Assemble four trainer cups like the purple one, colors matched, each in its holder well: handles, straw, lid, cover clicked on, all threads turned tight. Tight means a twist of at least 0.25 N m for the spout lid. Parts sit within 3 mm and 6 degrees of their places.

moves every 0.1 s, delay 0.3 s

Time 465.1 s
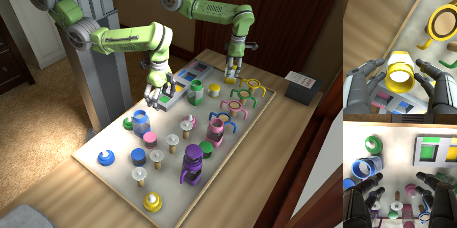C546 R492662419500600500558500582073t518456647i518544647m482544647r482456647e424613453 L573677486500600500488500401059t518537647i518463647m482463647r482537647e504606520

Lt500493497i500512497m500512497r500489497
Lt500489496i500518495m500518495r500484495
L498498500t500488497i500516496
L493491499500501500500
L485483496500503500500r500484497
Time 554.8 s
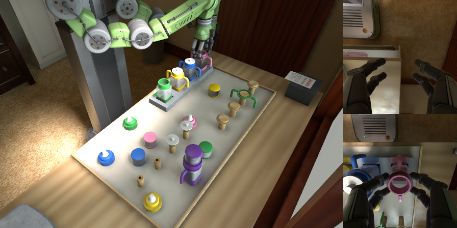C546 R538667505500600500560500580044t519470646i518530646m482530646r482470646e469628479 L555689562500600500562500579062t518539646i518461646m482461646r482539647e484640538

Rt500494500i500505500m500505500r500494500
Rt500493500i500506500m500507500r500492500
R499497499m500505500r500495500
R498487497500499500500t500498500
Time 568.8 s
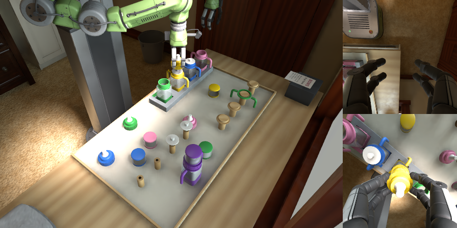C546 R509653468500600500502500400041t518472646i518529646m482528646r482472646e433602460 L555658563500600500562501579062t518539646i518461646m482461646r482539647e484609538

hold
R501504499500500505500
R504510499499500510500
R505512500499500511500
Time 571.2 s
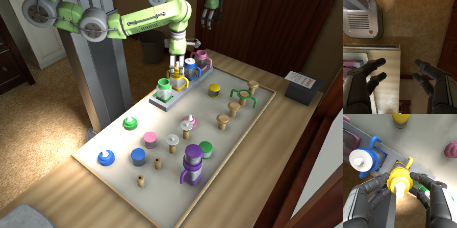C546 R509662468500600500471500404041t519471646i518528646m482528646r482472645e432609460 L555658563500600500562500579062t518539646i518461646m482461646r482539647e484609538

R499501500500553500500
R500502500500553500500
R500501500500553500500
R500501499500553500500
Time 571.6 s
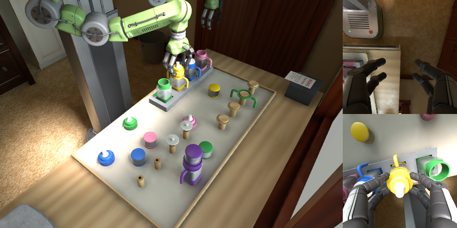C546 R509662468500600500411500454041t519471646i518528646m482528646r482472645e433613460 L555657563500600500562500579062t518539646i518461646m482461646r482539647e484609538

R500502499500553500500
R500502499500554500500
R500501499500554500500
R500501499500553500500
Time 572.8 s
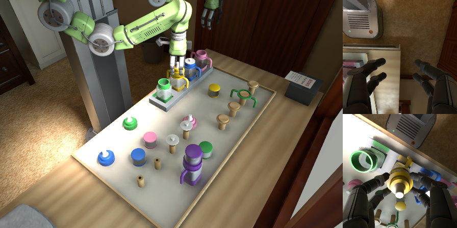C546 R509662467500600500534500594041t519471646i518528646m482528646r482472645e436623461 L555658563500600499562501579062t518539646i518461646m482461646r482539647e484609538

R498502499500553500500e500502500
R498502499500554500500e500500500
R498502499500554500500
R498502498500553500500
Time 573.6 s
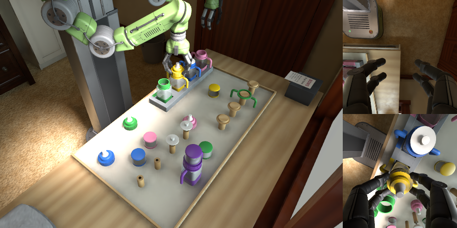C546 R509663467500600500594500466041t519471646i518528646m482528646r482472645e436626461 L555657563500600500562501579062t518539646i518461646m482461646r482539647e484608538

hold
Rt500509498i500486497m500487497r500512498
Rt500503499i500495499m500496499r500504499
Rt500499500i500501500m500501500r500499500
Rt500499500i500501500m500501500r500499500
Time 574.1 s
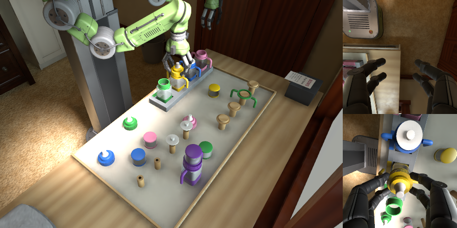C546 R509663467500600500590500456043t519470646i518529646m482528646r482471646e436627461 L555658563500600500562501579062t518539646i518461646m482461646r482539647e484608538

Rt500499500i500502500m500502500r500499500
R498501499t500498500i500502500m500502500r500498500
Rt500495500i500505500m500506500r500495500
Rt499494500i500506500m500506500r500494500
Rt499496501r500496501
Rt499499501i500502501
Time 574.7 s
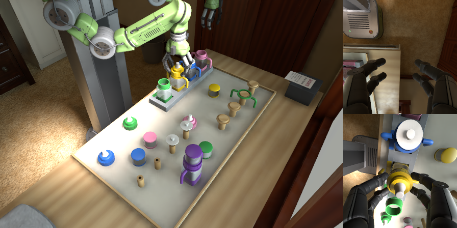C546 R508663467500600500590500456048t519468646i518532646m482531646r482469646e436627461 L555658563500600500562500579062t518539646i518461646m482461646r482539647e484608538

R499499500500496500500m500501501
R499499500500478500500
R499500499500459500500
R499499500500450500500
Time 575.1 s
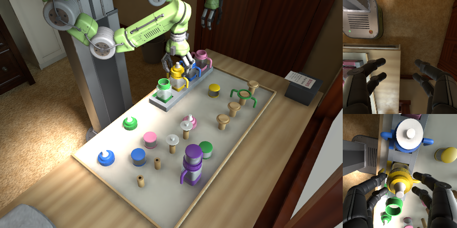C546 R509663467500600500590500456058t518463647i518537646m482536646r482464646e436627461 L555658563500600500562501579062t518539646i518461646m482461646r482539647e484608538

R498499500500448500500
R498499500500448500500
R499499500500449500500
R499499500500449500500
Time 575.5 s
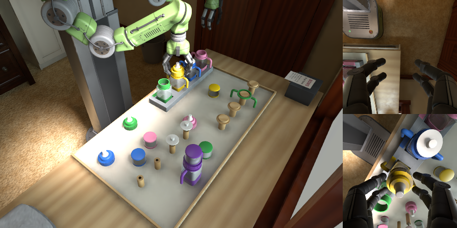C546 R509663467500600500600500507057t518463647i518537647m482536647r482464647e436625461 L555658563500600500562501579062t518539646i518461646m482461646r482539647e484608538

R499499500500449500500
R498500500500448500500
R499499500500448500500
R499499500500449500500
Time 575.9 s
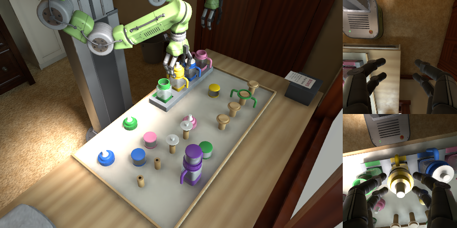C546 R509663467500600500558500581057t518463647i518537647m482536647r482464647e435621460 L555658563500600500562501579062t518539646i518461646m482461646r482539647e484608538

R499499500500449500500
R498500500500448500500
R499499500500448500500
R499499500500449500500
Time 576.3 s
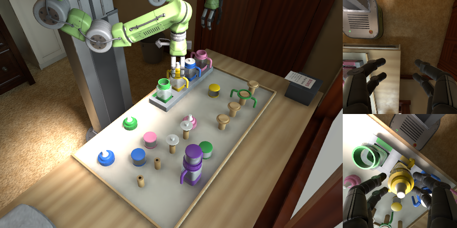C546 R509663467500600500483500599057t518463647i518537647m482536647r482464647e434618460 L555658563500600500562501579062t518539646i518461646m482461646r482539647e484608538

R499499500500449500500
R498499500500448500500
R499499500500448499500
R499499500501449500500
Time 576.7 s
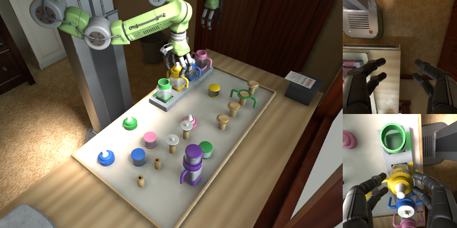C546 R509663467500600499424500565057t518463647i518537647m482536647r482464647e434616460 L555658563500600500562501579062t518539646i518461646m482461646r482539647e484608538

R499499500500449500500
R499499499500449500500
R498500500500448500500
R498499500500448500500
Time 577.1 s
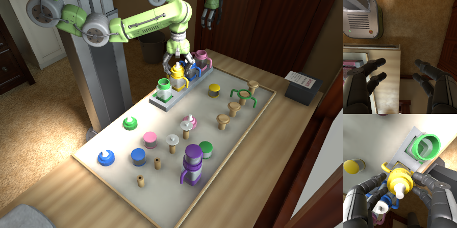C546 R509663467500600500401500483057t518463647i518537647m482536647r482464647e433612460 L555658563500600500562500579062t518539646i518461646m482461646r482539647e484608538

R499499500500449500500
R499499500500449500500
R499499500500452500500e498489500 Le500501500
R499499500501470500500
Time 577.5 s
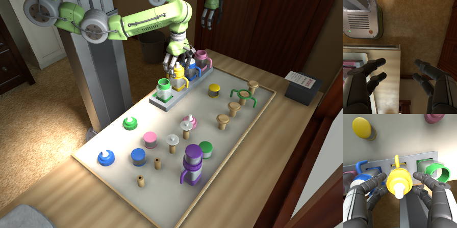C546 R509663467500600500435499424057t518463647i518537647m482536647r482464647e433609460 L555658563500600500562501579062t518539646i518461646m482461646r482539647e484608538

R499500500501490499500
hold
hold
Rt500504500i500497500m500497500r500503500
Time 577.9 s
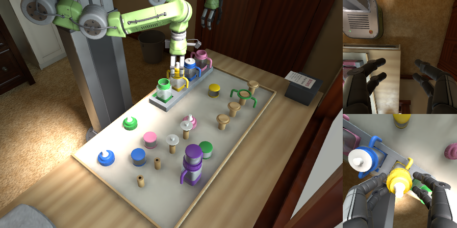C546 R509663467499600500494500400057t518463647i518537647m482536647r482464647e432605460 L555657563500600500562500579062t518539646i518461646m482461646r482539647e484608538

Rt500509500i500491500m500491500r500508500
Rt500513500i500488500m500488500r500512500
Rt500506500i500489500m500489500r500511500
Rt500503499i500498499m500497499r500501500
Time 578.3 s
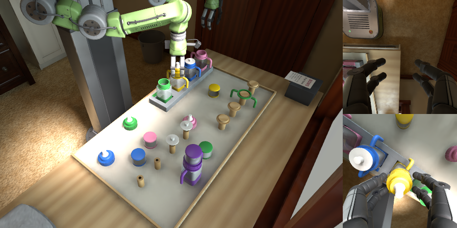C546 R509663467500600500495500400050t518468647i518533647m482533647r482467647e432606460 L555658563500600500562500579062t518539646i518461646m482461646r482539647e484608538

Rt500508497i500491497m500490497r500508497
Rt500514496i500483495m500482495r500517495
Rt500517495i500478493m500477493r500522493
R499499499500503500500
R498499499500522500500r500520494
R498499500500543500500
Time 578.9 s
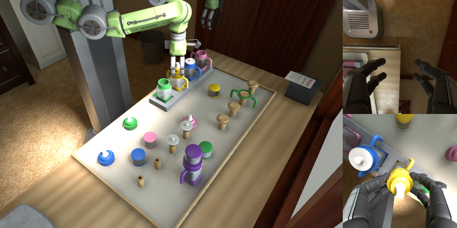C546 R509663467500600500495500400040t518472647i518528647m482530647r482471646e432606460 L555658563500600500562500579062t518539646i518461646m482461646r482539647e484608538

R499499500500552500500
R499499500500554500500
R499500500499554500500
R499500500499554500500
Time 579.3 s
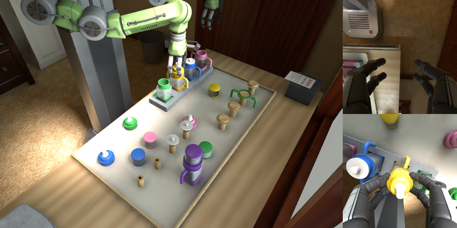C546 R509663467500600500453500412040t519472647i518528647m482529647r482471646e432608460 L555658563500600500562501579062t518539646i518461646m482461646r482539647e484608538

R499499500500554500500
R499499500500554500500
R499500499500553500500
R499500500500553499500
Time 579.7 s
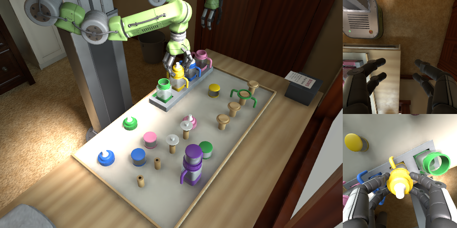C546 R509663467500600500403500474040t519472647i518528647m482529647r482471646e433612460 L555658563500600500562500579062t518539646i518461646m482461646r482539647e484608538

R498499500500554499500
R499499500500554500500
R499500499500554500500
R499500499500553500500
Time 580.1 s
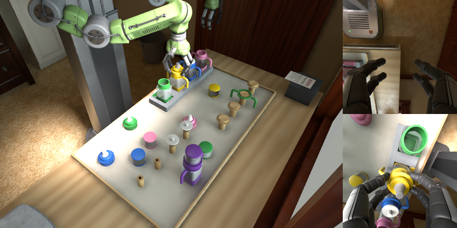C546 R509663467500600500410500543040t519472647i518528647m482529647r482471646e433615460 L555658563500600500562500579062t518539646i518461646m482461646r482539647e484608538

R499500499500553500500
R499499500499554500500
R499499500499554500500
R499500499500554500500
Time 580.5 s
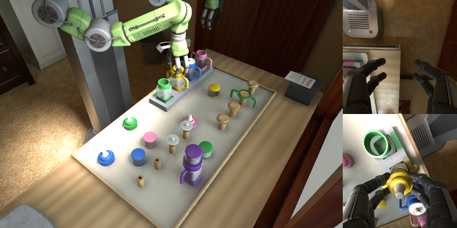C546 R509663467500600500470500595040t519472647i518528646m482529647r482471646e434619460 L555658563500600500562500579062t518539646i518461646m482461646r482539647e484608538

R499500499500554500500
R499499499499553500500
R498500500499553500500
R498500500500554499500
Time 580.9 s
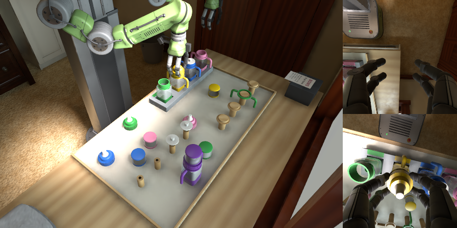C546 R509663467500600500549500587039t519472647i518528646m482529647r482471646e435622460 L555658563500600500562501579062t518539646i518461646m482461646r482539647e484608538

R499499499500554499500
R499499499500550500500
R499499499500531500500
R499499499500512500500
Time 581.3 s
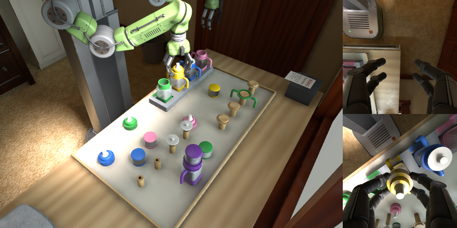C546 R509664467500600500599500513039t519472647i518528646m482529647r482472646e436626461 L555658563500600500562501579062t518539646i518461646m482461646r482539647e484608538

hold
hold
Rt500508498i500490498m500489498r500510498 L505499502
R499498499t500499500i500499500m500500501r500501500 L511499504
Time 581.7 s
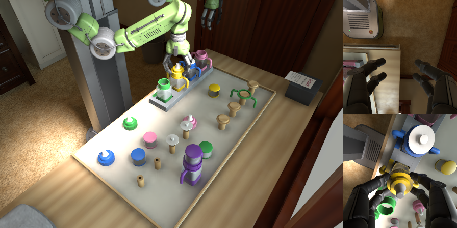C546 R509664468500600500598500478039t518472647i518527646m482529647r482472646e436627461 L555658563500600500562500579062t518539646i518461646m482461646r482539647e484608538

Ri500501500m500501500r500499500 L516499505
Rt500499500i500501500m500501500r500499500 L517499504
Rt500499500i500501500m500502500r500498500 L512499493
Rt500498500i500502500m500503500r500498500 L505499478501500499500
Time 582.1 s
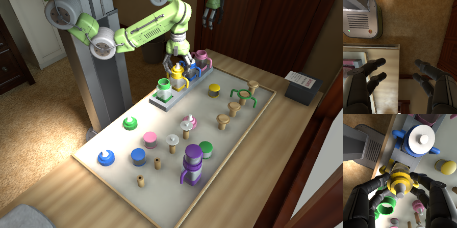C546 R509663467500600500598500479041t518471647i518528647m482530647r482472647e437627461 L558657563500600499562501579062t518539646i518461646m482461646r482539647e486608539

R498499500t500493500i500507500m500506500r500493500 L504498465
R498497500t500494499i500508499m500505499r500492499 L505499457
R499488498500500500500t500497500i500505500r500495500 L506499452
R499478494500498500500i500501500r500499500 L506500449
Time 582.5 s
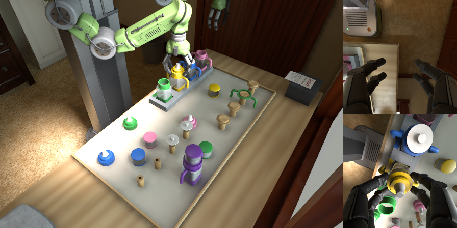C546 R509663467500600500597500476046t518468647i518531647m482532647r482469647e437627461 L564658560500600500562500579062t518539646i518461646m482461646r482539647e491608540

R498474481500492500500t500501500 L507500448
R497476466499487500500 L507499448
R497483456500484500500 L506499448
R498490451500482500500 L506500448
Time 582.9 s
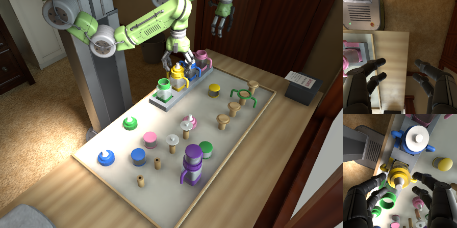C546 R509657465500600500598500479058t518463647i518537647m482537646r482463646e437621460 L567658537500600501562499579062t518539646i518461646m482461646r482539647e492610535

R498496449499482500500 L507502448
R498499450499482500500 L508504448
R498501450499481500500 L508504449
R498503450499481500500 L507505449
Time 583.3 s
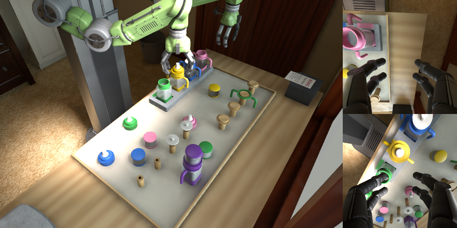C546 R508651448500600500600500500057t518464647i518537647m482537646r482463646e436616456 L570658517500600501562499579062t518539646i518461646m482461646r482539647e496611531

R498505450500481500500 L506507449
R497508450500481500500 L507508449
R497511450499482500500 L507510450
R498513450499482499500 L507512450
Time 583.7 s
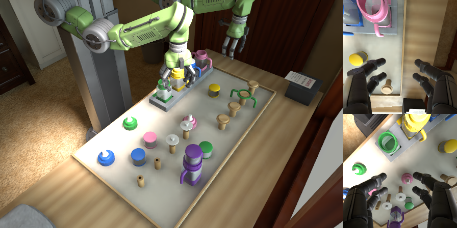C546 R507651423500600500595500532057t518464647i518537647m482537646r482463646e439613448 L574661491500600501562499579062t518539646i518461646m482461646r482539647e506611520

R498515451499481499500 L507513451
R498517452499482500500 L507513452
R498517457499484500500 L506513457
R498516464499487499500 L506512465
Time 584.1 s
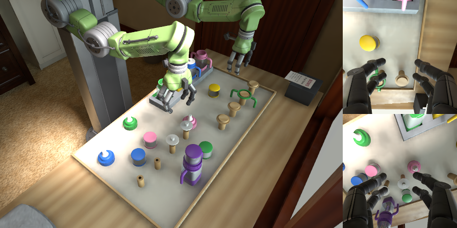C546 R507657401500600501582500557057t518464647i518537647m482537646r482463646e443612439 L577666468500600501562499579062t518539646i518461646m482461646r482539647e514610508

R498513473499490499500 L504510474
R499510482499492499500 L503507481
R499506490499495500500 L502504489
R499502495499498500500 L501501495
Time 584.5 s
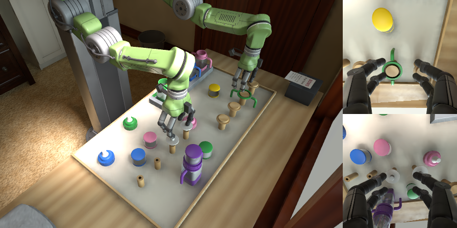C546 R506664384500600501568500573057t518464647i518537647m482537646r482463646e446612432 L579671452500600501562499579062t518539646i518461646m482461646r482539647e519606500

hold
R500500500
Re500479501 L499499501
hold
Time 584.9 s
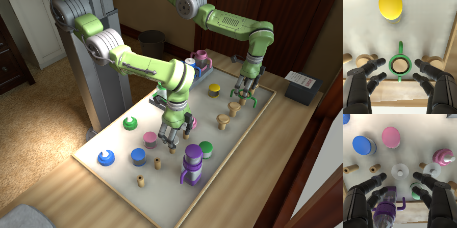C546 R506667378500600500562500579057t518464647i518537647m482537646r482463646e447611428 L580674445500600501562499579062t518539646i518461646m482461646r482539647e521604495

hold
hold
R499499502 L500499502
hold
R500499502
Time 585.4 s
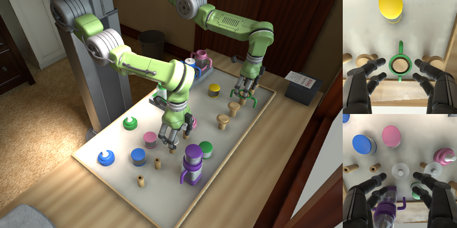C546 R506668378500600500562500579057t518464647i518537647m482537646r482463646e447611428 L580674445500600500562500579062t518539646i518461646m482461646r482539647e521604495

Re500478501
hold
hold
L499505501
